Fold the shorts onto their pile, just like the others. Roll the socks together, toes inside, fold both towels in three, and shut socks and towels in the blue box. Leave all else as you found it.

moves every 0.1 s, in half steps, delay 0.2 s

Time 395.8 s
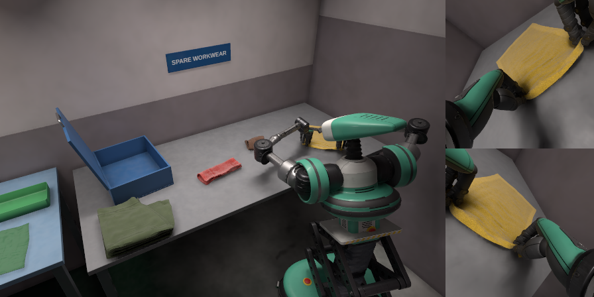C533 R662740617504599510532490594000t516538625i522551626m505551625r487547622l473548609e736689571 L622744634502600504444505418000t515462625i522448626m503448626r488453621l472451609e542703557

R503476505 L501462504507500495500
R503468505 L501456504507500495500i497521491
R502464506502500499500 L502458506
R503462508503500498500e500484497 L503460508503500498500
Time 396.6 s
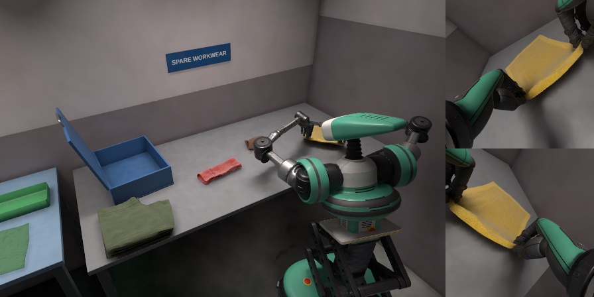C533 R663728620504599512532487594000t516538625i522551626m505551625r487547622l473548609e737685570 L622729637506599510444512418000t515461625i521447626m503448626r488453621l472451609e542698557

R502474506 L503474508
hold
L500496500
hold
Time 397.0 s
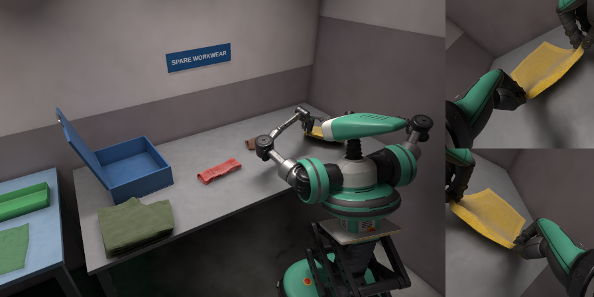C533 R664722621505599513532486594000t516538625i522551626m505551625r487547622l473548609e736683570 L623723638508599511444514418000t515461625i521447627m503447626r488453621l472451609e544697558

hold
R500496500 L500498500
R502486506503498500500 L501486504502498499500
R505472514 L503472510e510480503
R505458521504496499500 L502456516503496498500
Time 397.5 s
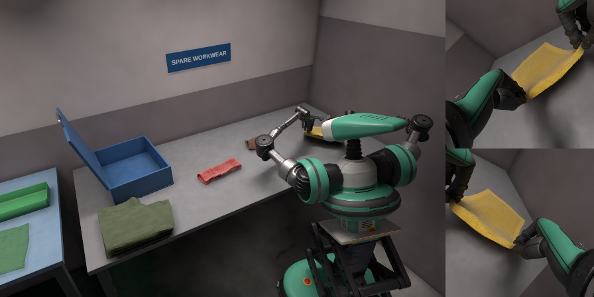C533 R664721622505599514532485594000t516538625i522551626m505551625r487547622l473548609e736683569 L623722639508599512445514418000t515461625i521447627m503447626r488453621l472451609e544697558

R503446525506494498500 L501446519506494498500
R499438530508492497500 L495440521508492497500
R494436533508492497500 L489436523507492495500
R491436536506490498500 L485436523507490495500
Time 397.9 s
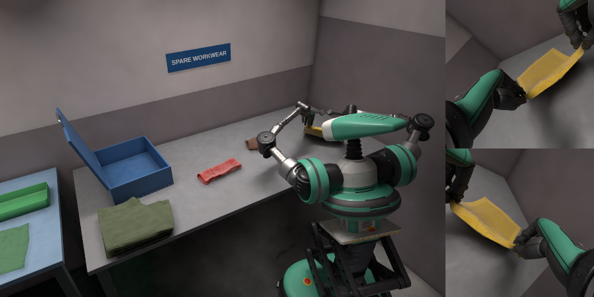C533 R665712627506598517528482594000t516539625i522551626m505551625r487547622l473548609e736681569 L623713643509598515448517416000t515461625i521447627m503447626r488453621l472451609e546692559

R488438538507490500500 L482436523505490497500
R485440538509488499500 L478440521506488498500
R480444537509488499500e480480507 L474442519508488497500
R471446538509486499500e474476509 L464448516508486497500m502511494
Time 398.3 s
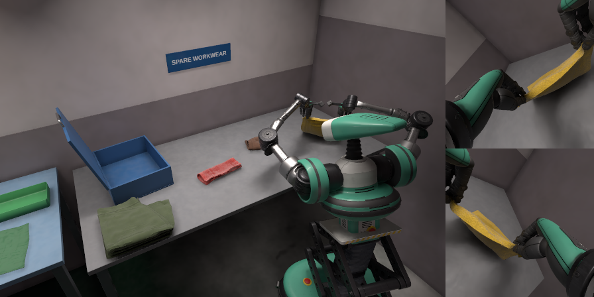C533 R662699635505597522521477595000t516539625i522551626m505551625r487547622l473548609e732677570 L620700648510598519454522414000t515461625i521447627m503447626r488453621l472451609e549687559

R461446538509484499500 L455446513508484497500
R454450535507482500500 L448448510508482497500e484474484
R448452534507482500500 L443450509506480498500
R445454537507480500500 L440454509506480498500
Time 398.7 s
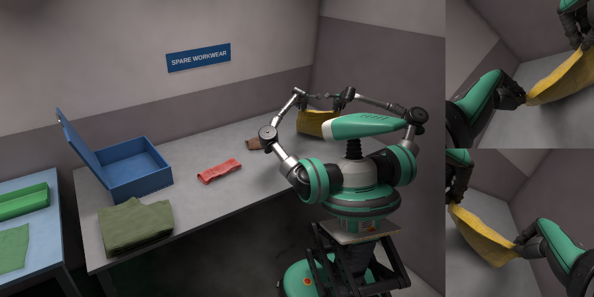C533 R654687643503596528509472596000t516539625i522551626m505551625r487547622l473548609e726673573 L610688651510596526466528410000t515461625i521447627m504447626r488453621l472451609e547683557

R444456538507480500500 L440458509506480498500
R447462540507480500500 L442462512506482498500
R449466542508482501500 L448464513506482498500
R451470545507482503500 L450468516504482499500
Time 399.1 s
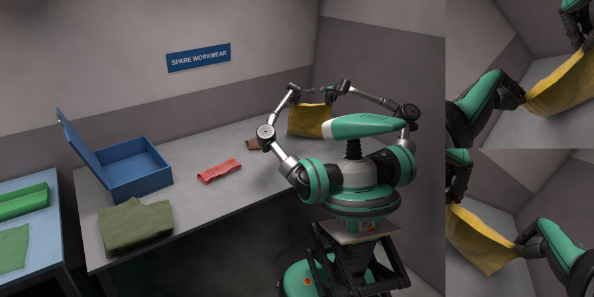C533 R642679652500595532496468595000t516539625i522551626m505551625r487547622l473548609e717670576 L598680653507595531478532408000t515461625i521447627m504447626r488453621l472451609e544680554

R449472546507480503500 L450472519506480501500
R450474548506478501500 L452474522506480501500
R452476549506478501500 L454476521504478499500
R453480548504478502500 L456478521504480499500e509484499
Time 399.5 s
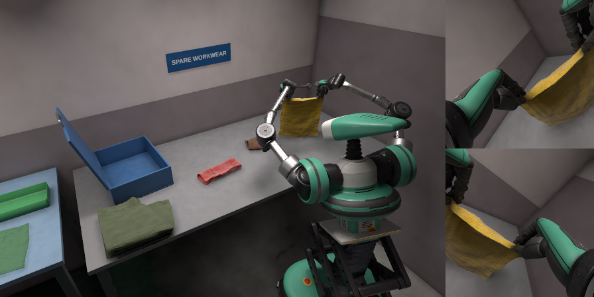C533 R633674660495594535485465592000t516539625i522551626m505551625r487547622l473548609e708669580 L589675657503594535490535407000t514461625i521447626m504447626r488453621l472451609e544677553

R458484545504480502500 L461482521503482500500e513484501
R467486536505484504500 L468486518503484500500e512484499
R475496527502488503500 L478494513503488500500e508494501
R486496518501492502500 L489494508e503498500
